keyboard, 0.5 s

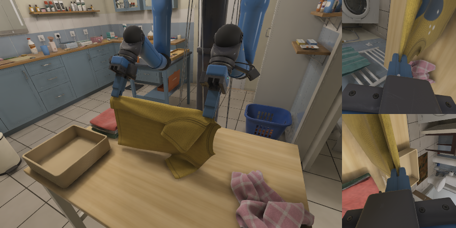R -207 245 543, -30 76 -57, -35 -65 -68, 4. L 93 246 389, -30 77 -57, 35 64 68, 4. Base. Camera 1284, -3 53 85, 100 5 0

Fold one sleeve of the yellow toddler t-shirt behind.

R> d20 f46 w37 x4 L> d20 f45 w38 x4
